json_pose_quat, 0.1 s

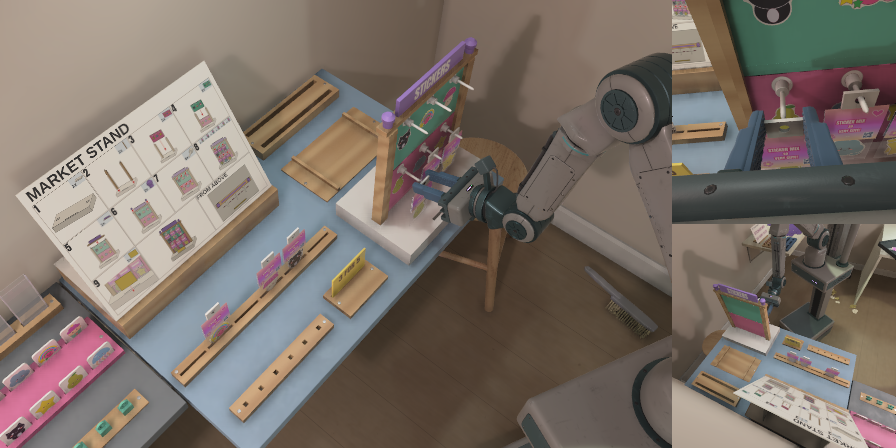R 624 154 167, 84 41 -34, 44 -90 0, 31. Base. Camera -56 643 1218, 52 -23 -83, -40 -92 1
{"arm": {"position": [0.624, 0.154, 0.167], "rotation": [0.129, -0.799, -0.184, -0.558], "gripper": 0.031}, "base": [0.000, 0.000, 0.000]}

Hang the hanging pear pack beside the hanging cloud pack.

{"arm": {"position": [0.630, 0.157, 0.167], "rotation": [0.131, -0.797, -0.183, -0.560], "gripper": 0.029}}
